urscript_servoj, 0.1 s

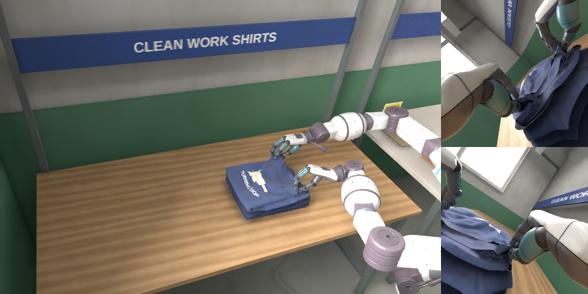R joints 82 81 -52 103 74 -8 10, 829 -471 114, 63 22 -75, 71 23 66, 7, tips 22 43 153, 30 68 154, 6 73 154. L joints 123 -1 -96 99 11 -104 83, 758 -263 113, 63 22 -75, -78 16 -61, 9, tips 22 -43 153, 30 -73 154, 6 -71 155. Torso joints 283. Base. Camera 1222 920 1262, -6 -78 -62, -100 2 8
servoj([1.4389, 1.4151, -0.9040, 1.7922, 1.2931, -0.1402, 0.1665]) # right
rq_move(240) # right
set_thumb([0.022, 0.043, 0.153]) # right
set_index([0.030, 0.068, 0.154]) # right
set_middle([0.006, 0.073, 0.154]) # right
servoj([2.1412, -0.0203, -1.6773, 1.7307, 0.1862, -1.8072, 1.4504]) # left
rq_move(237) # left
set_thumb([0.022, -0.043, 0.153]) # left
set_index([0.030, -0.073, 0.154]) # left
set_middle([0.006, -0.071, 0.155]) # left
set_torso([0.283])
set_base([0.000, 0.000, 0.0000])

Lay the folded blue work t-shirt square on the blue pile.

servoj([1.4390, 1.4153, -0.9041, 1.7923, 1.2942, -0.1400, 0.1661]) # right
rq_move(255) # right
set_thumb([0.022, 0.047, 0.153]) # right
set_index([0.030, 0.064, 0.155]) # right
set_middle([0.006, 0.069, 0.154]) # right
rq_move(253) # left
set_thumb([0.022, -0.047, 0.153]) # left
set_index([0.030, -0.069, 0.154]) # left
set_middle([0.006, -0.066, 0.155]) # left
